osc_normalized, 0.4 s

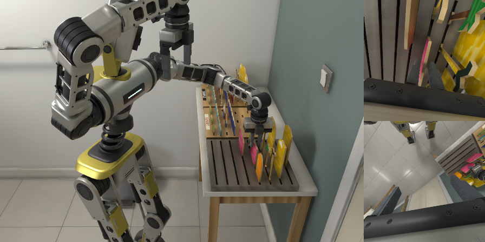R 279 1 558, 0 0 -100, 0 100 0, 110. L 452 354 109, 0 0 -100, 88 48 0, 19. Base. Camera 711 -759 927, -41 74 -54, 88 48 -1

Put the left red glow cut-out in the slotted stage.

[0.000, 0.000, 0.000, 0.000, 0.000, 0.000, -1.00, 0.000, -0.005, -0.039, 0.000, 0.002, -0.007, 0.66, 0.000, 0.000, 0.000]
